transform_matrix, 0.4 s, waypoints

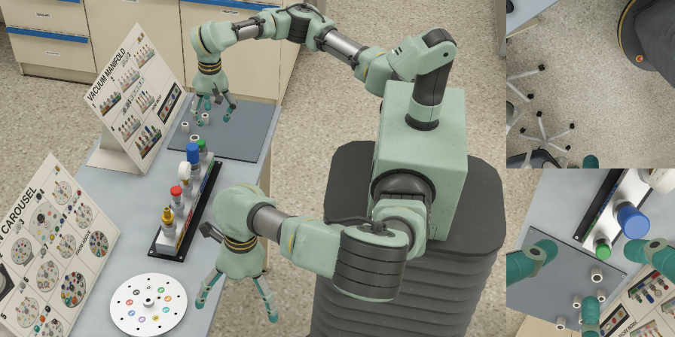R 544 -236 1104, 1 0 -100, 100 -2 1, 63, tips 0 -40 147, 34 20 147, -34 20 146. L 326 359 1162, 0 0 -100, 0 -100 0, 142, tips 0 82 147, 71 -41 147, -71 -41 147. Base. Camera 153 1093 2190, 15 -72 -68, -98 -21 1
right matrix: 0.017 1.000 0.005 0.544 1.000 -0.017 0.004 -0.236 0.005 0.005 -1.000 1.104; gripper: 0.063; thumb: 0.000 -0.040 0.147; index: 0.034 0.020 0.147; middle: -0.034 0.020 0.146
left matrix: 1.000 0.002 0.000 0.326 0.002 -1.000 -0.003 0.359 0.000 0.003 -1.000 1.162; gripper: 0.142; thumb: 0.000 0.082 0.147; index: 0.071 -0.041 0.147; middle: -0.071 -0.041 0.147
base: 0.000 0.000 0.000

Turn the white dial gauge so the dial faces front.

right matrix: 0.017 1.000 -0.001 0.518 1.000 -0.017 0.002 -0.291 0.002 -0.001 -1.000 1.096; gripper: 0.064; middle: -0.034 0.020 0.147
